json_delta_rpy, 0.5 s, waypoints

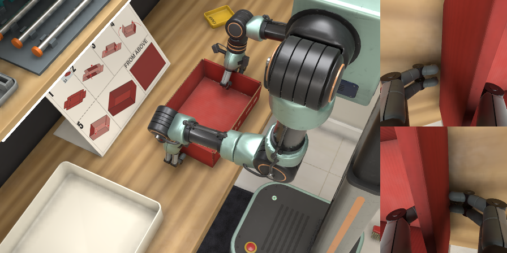R 375 -156 16, 2 21 -98, -7 -97 -21, 9, tips 0 -10 124, 12 16 130, -12 16 131. L 393 132 15, -1 -27 -96, -6 -96 27, 15, tips 0 16 129, 12 -16 131, -12 -16 130. Base. Camera -25 732 1202, 31 -48 -82, -88 -47 -5

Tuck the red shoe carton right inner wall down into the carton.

{"right": {"position": {"x": -1.8, "y": -10.4, "z": -9.6}, "rotation": {"roll": -1.9, "pitch": 0.0, "yaw": 0.4}, "grip": 0.01, "thumb": {"thumb_x": 0.0, "thumb_y": 7.2, "thumb_z": -1.9}, "index": {"index_x": 0.0, "index_y": 0.6, "index_z": -0.3}, "middle": {"middle_x": 0.0, "middle_y": 0.6, "middle_z": -0.5}}, "left": {"position": {"x": 1.1, "y": 11.9, "z": -7.7}, "rotation": {"roll": 1.8, "pitch": -0.1, "yaw": -0.3}, "grip": 0.00, "thumb": {"thumb_x": 0.0, "thumb_y": -15.8, "thumb_z": -10.0}, "index": {"index_x": 0.0, "index_y": 0.2, "index_z": -0.3}, "middle": {"middle_x": 0.0, "middle_y": -0.3, "middle_z": 0.1}}, "base": {"forward": 0.0, "left": 0.1, "turn_left": 0.0}}
